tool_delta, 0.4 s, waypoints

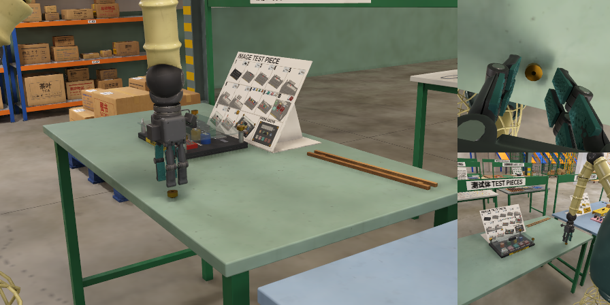R -150 410 1260, 0 100 0, 51 0 -86, 44. Base. Camera 466, -1 27 96, 100 3 0

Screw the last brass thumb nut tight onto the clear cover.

R499500533500500500500 B500500500
